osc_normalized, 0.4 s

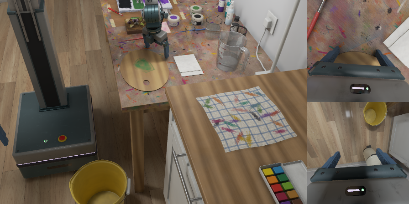R 710 -62 906, -4 7 -100, 3 100 7, 110. L 174 580 780, -10 15 -98, 81 59 0, 110. Camera 1356 294 1641, -69 16 -70, 21 98 2

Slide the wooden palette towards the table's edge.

[0.000, 0.000, 0.000, 0.000, 0.000, 0.000, -1.00, 0.002, -0.001, -0.061, 0.000, 0.000, 0.000, -1.00]
